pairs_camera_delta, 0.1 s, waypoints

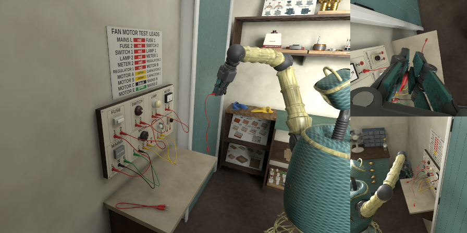R 243 -139 1160, -24 75 62, 46 65 -60, 10. Base. Camera 1500, 2 -94 -34

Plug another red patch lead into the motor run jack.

position x=+8 y=-10 z=+25 rotation rx=+0.4 ry=-0.4 rz=-0.4 grip=-10 | base forward=+0 left=+0 turn_left=+0.0
